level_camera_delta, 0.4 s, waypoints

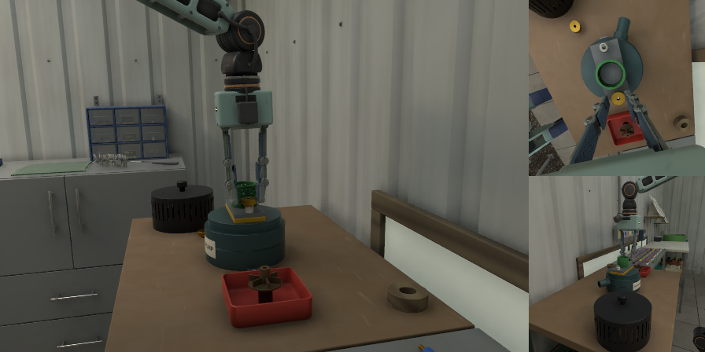R -36 181 797, 2 100 1, 97 -2 22, 36. Camera 326, 0 19 98, 100 2 0

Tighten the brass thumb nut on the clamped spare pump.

R504500500499501502499
